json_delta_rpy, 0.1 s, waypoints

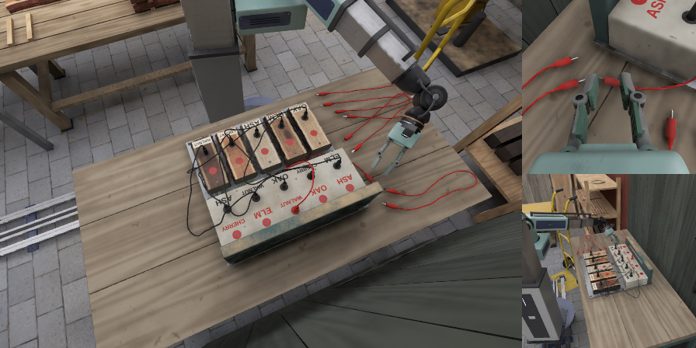R 296 -639 874, -57 -59 -57, -72 69 0, 30. Base. Camera -105 -936 1606, 5 41 -91, 99 -13 -1

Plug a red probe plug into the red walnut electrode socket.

{"arm": {"position": {"x": -13.0, "y": 0.3, "z": -4.0}, "rotation": {"roll": 0.0, "pitch": 0.0, "yaw": 13.0}}}
